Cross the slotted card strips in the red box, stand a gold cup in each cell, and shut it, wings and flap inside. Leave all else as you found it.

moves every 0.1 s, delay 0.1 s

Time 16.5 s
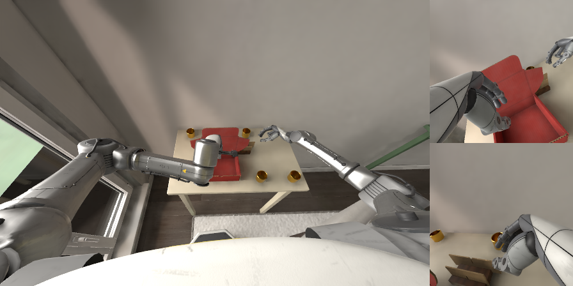C553 R571674385426567505502496600020t516532635i525568636m507569635r489543571e623612277 L505643339518598508504507400027t515471635i525428636m507427636r489457571e407601306 E494553

R500519504500501503500
R500508502
hold
hold
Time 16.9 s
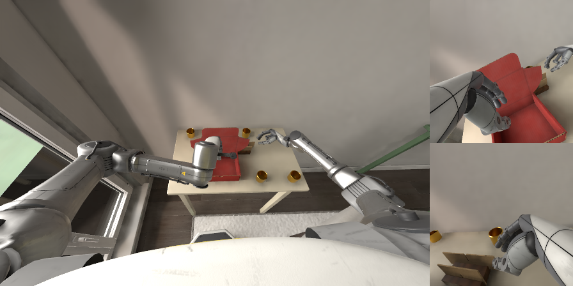C553 R571679387424565505503496600020t516532635i525568636m507569635r489543571e619616278 L505643339519598508504507400027t515471635i525428636m507427636r489457571e407601305 E494553

R500500499
hold
hold
R499501498 L498501498
hold
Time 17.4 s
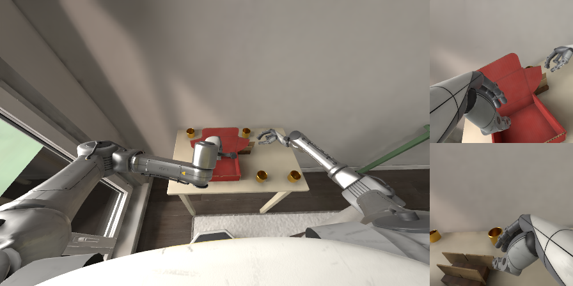C553 R571679387425565505503496600020t516532635i525568636m507569635r489543571e619616278 L505643339519598508504507400027t515471635i525428636m507427636r489457571e407601305 E494553

hold
L499501499
hold
R498501500
R492505500
R486511500
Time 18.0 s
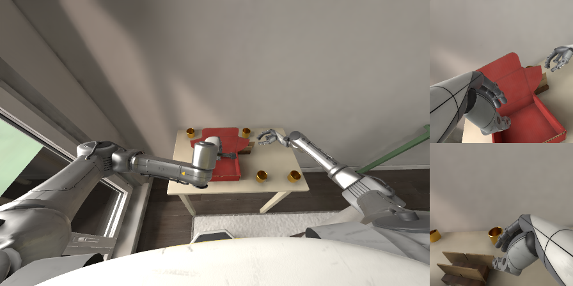C553 R571679387425565505503496600020t516532635i525568636m507569635r489543571e618616278 L504643339519598508504507400027t515471635i525428636m507427636r489457571e407602305 E494553

R482515500500499500500
R480517500
R482515500
R485513500
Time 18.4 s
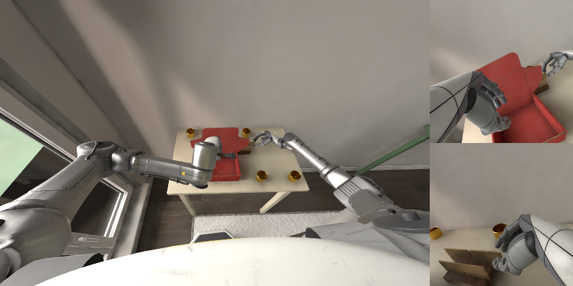C553 R564685387424565504502496600020t516532635i525568636m507569635r489543571e612620280 L504643339519598508504507400027t515471635i525428636m507427636r489457571e407602305 E494553

R491507500
hold
hold
Rt501504500i500498500m500499500
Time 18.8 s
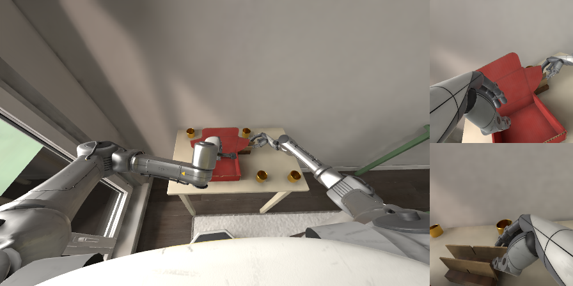C553 R561688387424565504502496600020t516532635i525568636m507569635r489543571e611621281 L505643339519598508504507400027t515471635i525428636m507427636r489457571e407602305 E494553

Rt501507500i500494500m500495500
Rt501507500
Rt501506500i500494500m500495500
Rt501506500i500494500m500495500
